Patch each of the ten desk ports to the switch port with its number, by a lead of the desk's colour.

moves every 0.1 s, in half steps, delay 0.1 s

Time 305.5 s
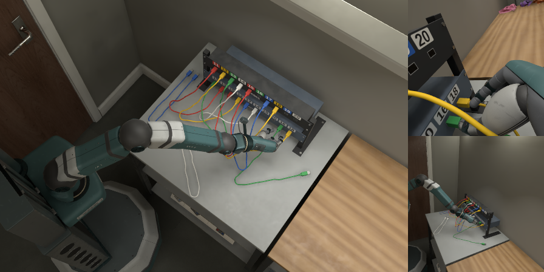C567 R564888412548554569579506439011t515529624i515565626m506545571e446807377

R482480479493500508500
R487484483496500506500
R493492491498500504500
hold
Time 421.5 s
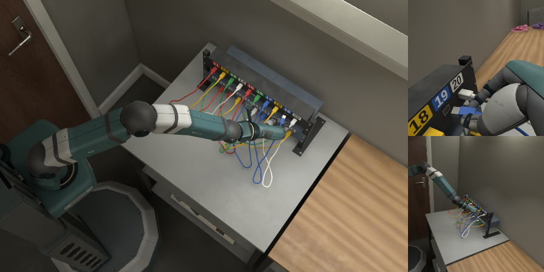C567 R568868415544563564585496447002t515534624i516558625m507545563e453783380

R502500500498500506500
R500500500
hold
hold
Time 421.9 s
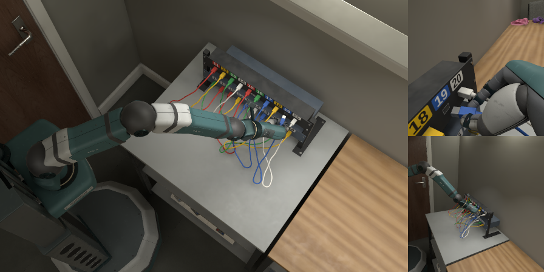C567 R568868415540567563585500447002t515534624i516558625m507545563e453782380

R500500502502500502500
R500500502502502504500
R500500502504504506500
R502498502506504506500
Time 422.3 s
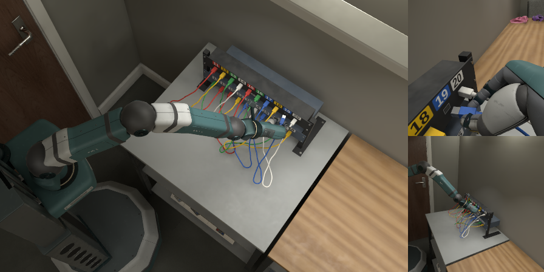C567 R568868416539567564584502446002t515534624i516558625m507545563e453782380

R502498504507506509500
R502500504507506509500
R502500504506504506500
R500500502504502504500
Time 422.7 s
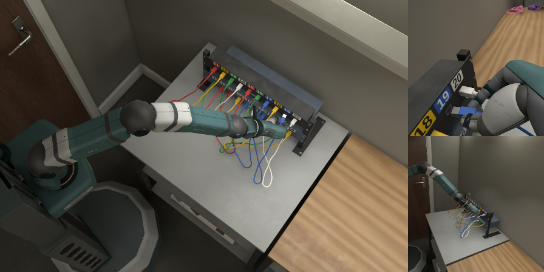C567 R568868416538565566582509444002t515534624i516558625m507545563e453782380

R500500502502502504500
hold
R504500504
R506500504
